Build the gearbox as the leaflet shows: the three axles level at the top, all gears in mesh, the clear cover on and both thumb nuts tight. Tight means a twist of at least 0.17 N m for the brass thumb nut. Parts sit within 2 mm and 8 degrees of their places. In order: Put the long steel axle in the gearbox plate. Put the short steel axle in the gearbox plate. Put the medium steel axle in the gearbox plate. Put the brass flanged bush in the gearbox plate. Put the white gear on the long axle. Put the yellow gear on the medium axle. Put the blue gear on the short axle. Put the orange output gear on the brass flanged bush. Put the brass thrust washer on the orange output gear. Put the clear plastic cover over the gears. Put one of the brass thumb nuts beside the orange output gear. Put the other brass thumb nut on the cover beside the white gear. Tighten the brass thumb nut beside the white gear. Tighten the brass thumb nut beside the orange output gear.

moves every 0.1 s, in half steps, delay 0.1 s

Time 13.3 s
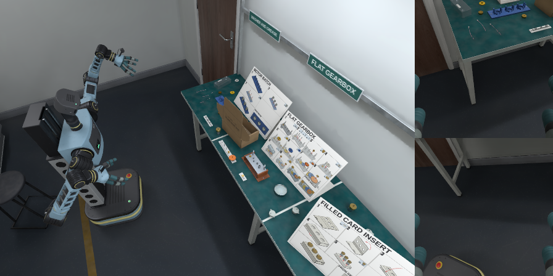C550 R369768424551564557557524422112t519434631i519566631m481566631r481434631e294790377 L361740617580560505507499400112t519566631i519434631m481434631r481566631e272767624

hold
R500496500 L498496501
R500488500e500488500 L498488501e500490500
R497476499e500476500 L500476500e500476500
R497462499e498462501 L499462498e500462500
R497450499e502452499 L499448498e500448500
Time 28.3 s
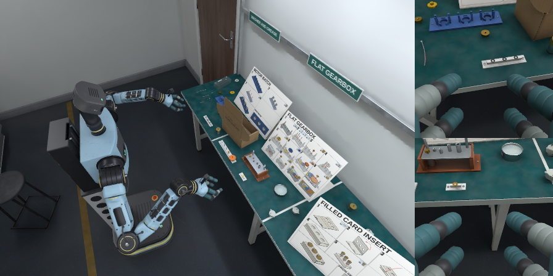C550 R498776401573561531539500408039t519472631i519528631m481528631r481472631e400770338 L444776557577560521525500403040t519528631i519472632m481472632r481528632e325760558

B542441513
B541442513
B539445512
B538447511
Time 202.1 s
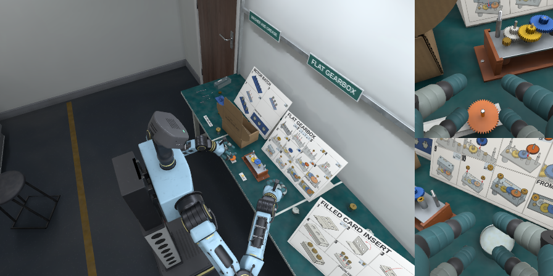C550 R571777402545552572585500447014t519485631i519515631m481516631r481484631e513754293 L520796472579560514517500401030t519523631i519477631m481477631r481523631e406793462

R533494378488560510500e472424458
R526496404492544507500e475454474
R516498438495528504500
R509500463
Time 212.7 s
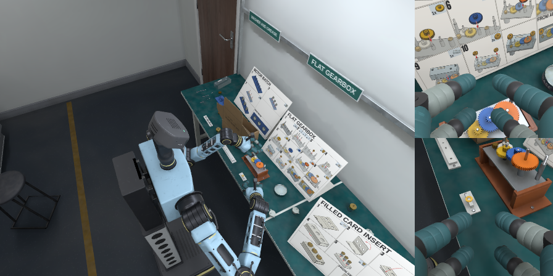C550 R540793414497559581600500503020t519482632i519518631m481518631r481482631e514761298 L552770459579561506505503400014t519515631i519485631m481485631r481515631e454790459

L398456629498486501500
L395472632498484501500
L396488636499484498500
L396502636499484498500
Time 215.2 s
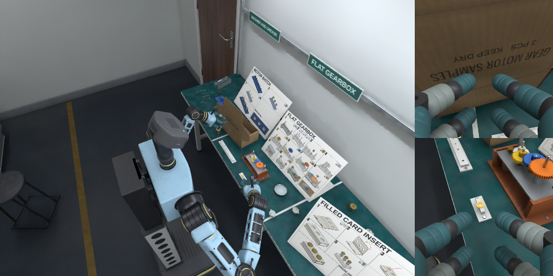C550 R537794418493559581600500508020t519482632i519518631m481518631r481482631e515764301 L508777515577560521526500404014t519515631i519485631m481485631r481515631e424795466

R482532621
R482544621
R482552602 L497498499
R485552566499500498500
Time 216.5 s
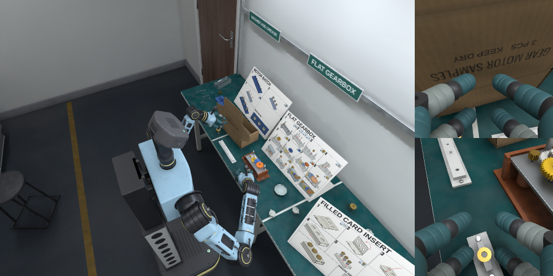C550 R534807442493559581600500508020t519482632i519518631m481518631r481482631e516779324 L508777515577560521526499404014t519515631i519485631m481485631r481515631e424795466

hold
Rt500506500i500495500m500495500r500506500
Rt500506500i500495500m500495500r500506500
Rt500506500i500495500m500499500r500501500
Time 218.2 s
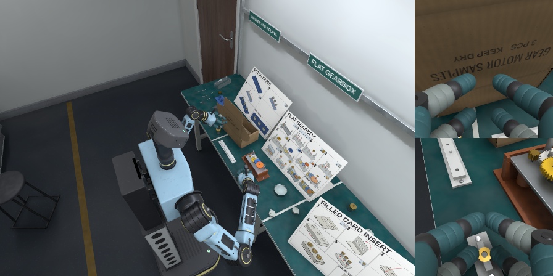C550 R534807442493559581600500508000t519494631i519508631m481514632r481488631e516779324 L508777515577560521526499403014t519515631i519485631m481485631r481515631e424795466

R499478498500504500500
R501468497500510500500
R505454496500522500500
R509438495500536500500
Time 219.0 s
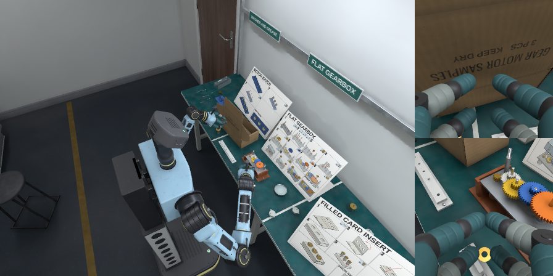C550 R538793440517560578598500479000t519494631i519508631m481513632r481488631e514781325 L508777515577560521526499403014t519515631i519485631m481485631r481515631e424795466

R562438470502568499500
R560456471502554499500
R543474478501536497500
hold
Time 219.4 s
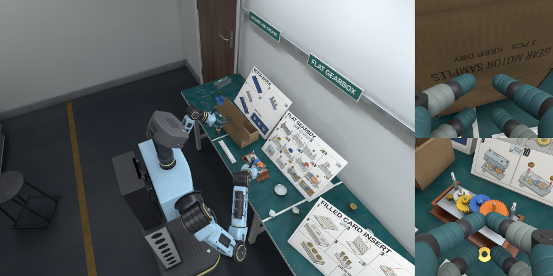C550 R548784436542559569585501447000t519494631i519508631m481513632r481488631e511784330 L508777515577560521526499404014t519515631i519485631m481485631r481515631e424795466

hold
hold
hold
R499500498500500500500
hold
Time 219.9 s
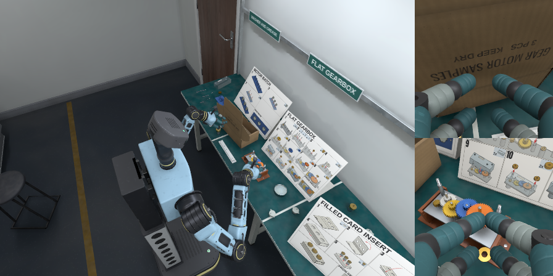C550 R550783435547559566582500442000t519494631i519508631m481513632r481488631e511785332 L508777515577560521526499404014t519515631i519485631m481485631r481515631e424795466

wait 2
R511500522e515494520
R525502547
R538506568
R542510575
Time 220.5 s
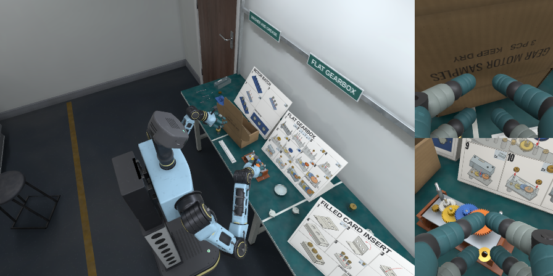C550 R552783439547559566582500442000t519494631i519508631m481513632r481488631e512785334 L508777515577560521526500404014t519515631i519485631m481485631r481515631e424795466

R535514564
R526514549
R513510527
R506504513
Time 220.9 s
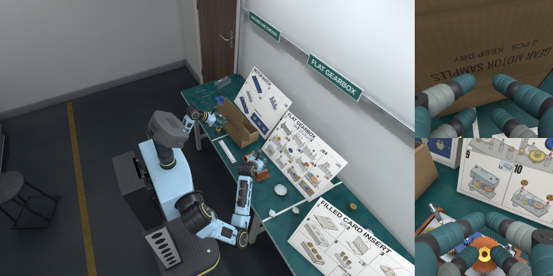C550 R558786449547559566582500442000t519494631i519508631m481513632r481488631e515784345 L508777515577560521526499404014t519515631i519485631m481485631r481515631e424795465

R501502504500500500500
hold
hold
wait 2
R499500498
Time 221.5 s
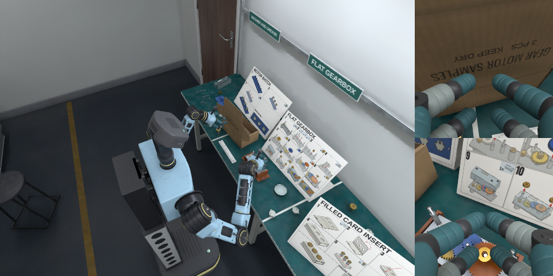C550 R558786450547559566582500442000t519494631i519508631m481513632r481488631e515784346 L508777515577560521526499404014t519515631i519485631m481485631r481515631e424795465

R499504498
R499508498
hold
hold
hold
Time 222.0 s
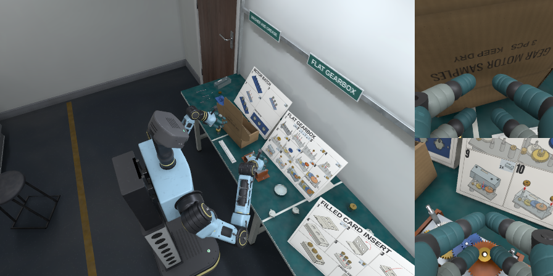C550 R558787450547559566582500442000t519494631i519508631m481513632r481488631e515784345 L508777515577560521526499404014t519515631i519485631m481485631r481515631e424795465

hold
R499502498
R499506498
R499510498
R497512499
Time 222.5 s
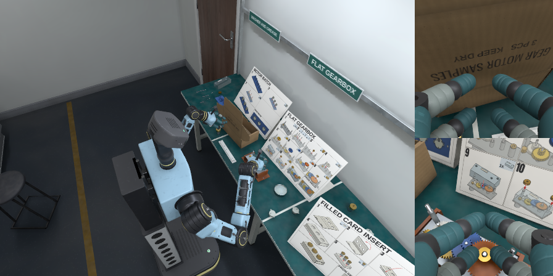C550 R559788450547559566582500442000t519494631i519508631m481513632r481488631e515784345 L508777515577560521526499403014t519515631i519485631m481485631r481515631e424795465

hold
hold
hold
hold
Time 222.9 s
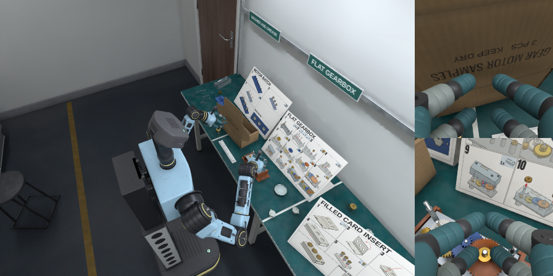C550 R558789450547559566582500442000t519494631i519508631m481513632r481488631e514784345 L508777515577560521526499404014t519515631i519485631m481485631r481515631e424795465

hold
Rt500499500i500499499m500497499r500504499
Rt500495500i500503500m500500499r500500499
Rt500490500i500508500m500503499r500496499
Rt500489500i500509500m500504499r500494499
Rm500504500r500495500
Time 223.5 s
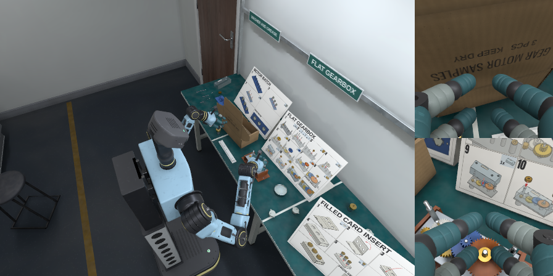C550 R558789450547559566582500442009t519488631i519512631m481515631r481486631e514784345 L508777515577560521526499403014t519515631i519485631m481485631r481515631e424795465

Ri500504500
Rm500501500
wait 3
R499496498
R499490498
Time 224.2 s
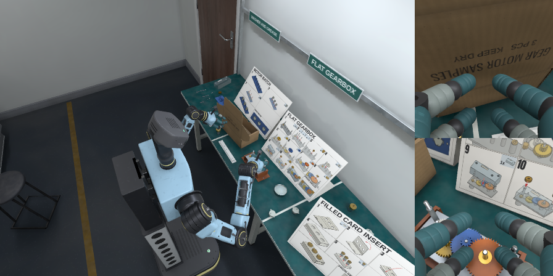C550 R558789450547559566582500442020t519482631i519518631m481518631r481482631e514784345 L508777515577560521526499404014t519515631i519485631m481485631r481515631e424795465

R499478498
R499466498
R504456478e517488493
R512452444500504500500e518486463
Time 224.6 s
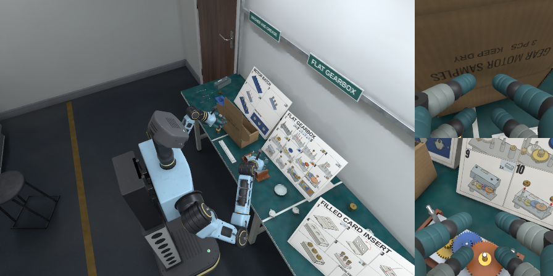C550 R558786450547559566582500442020t519482631i519518631m481518631r481482631e515784346 L508777515577560521526499404014t519515631i519485631m481485631r481515631e424795465

R522456403500506500500
R529466371498508501500
R534474349498510501500
R537480339498512501500
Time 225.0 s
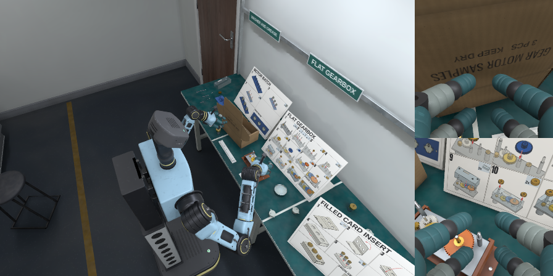C550 R563779433549559564580500439020t519482631i519518631m481518631r481482631e516782332 L508777515577560520526499403014t519515631i519485631m481485631r481515631e424795465

R538484335498514501500e476464363
R538488333496514501500
R538490333496516501500
R538492333497514503500
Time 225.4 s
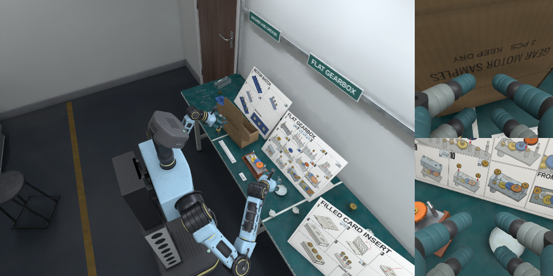C550 R568778410552560560575500434020t519482631i519518631m481518631r481482631e513778316 L508777515577560520526499403014t519515631i519485631m481485631r481515631e424795465

R536494336499514503500
R537494339498512501500
R532496356498510501500
R527496380497508499500
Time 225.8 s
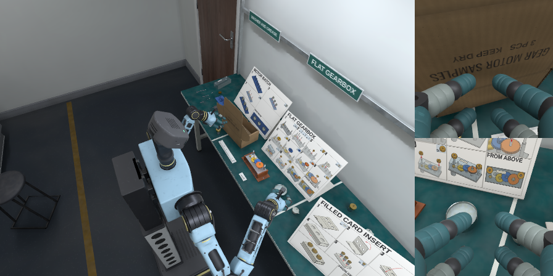C550 R575777385556561557571501429020t519482631i519518631m481518631r481482631e503768296 L508777515577560520526499403014t519515631i519485631m481485631r481515631e424795466

R519496414
R511498448
R505500475498504501500
R501500489
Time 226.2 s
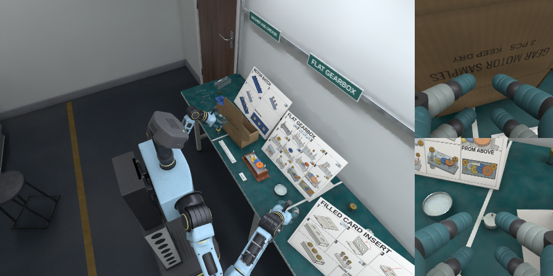C550 R578777372557561555569500428020t519482631i519518631m481518631r481482631e495765290 L508777515577560521526499403014t519515631i519485631m481485631r481515631e424795466

hold
hold
hold
B498504500
B493514499
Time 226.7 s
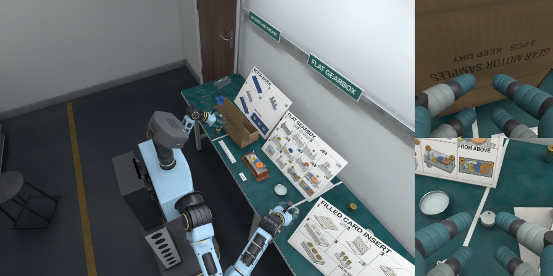C550 R578777371557562554568500427020t519482631i519518631m481518631r481482631e495765289 L508777515577560521526500403014t519515631i519485631m481485631r481515631e424795466

B488524498
B486526498
B491517499
B497510500
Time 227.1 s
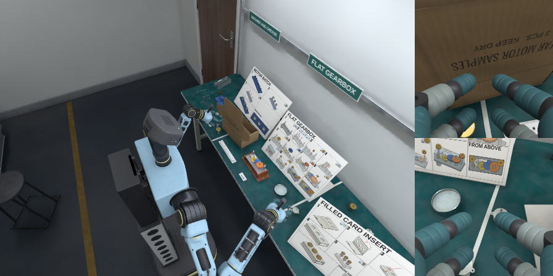C550 R569776377558562553568500427020t519482631i519518631m481518631r481482631e486765296 L500777522577560520526499403014t519515631i519485631m481485631r481515631e416795472

B500515500
B500530500
B500544500
B500554500
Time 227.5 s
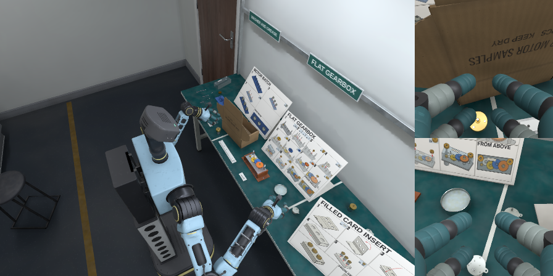C550 R568778380557562554568502427020t519482631i519518631m481518631r481482631e483765301 L499776525577561521526501403014t519515631i519485631m481485631r481515631e413795478

B500559500
B500559500
R503502495500500500500 B500553500
R501500496 B500544499
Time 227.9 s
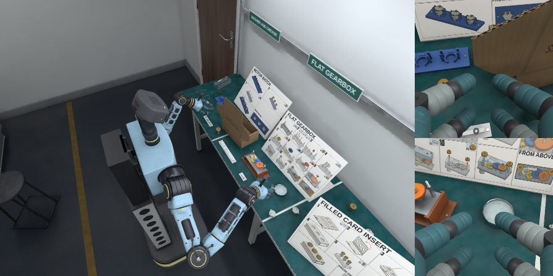C550 R556776405558562553568500427020t519482631i519518631m481518631r481482631e473764323 L487777549577560520526499403014t519515631i519485631m481485631r481515631e403795499

B500531499
R500500494 B500516500
B504506508
B511505523
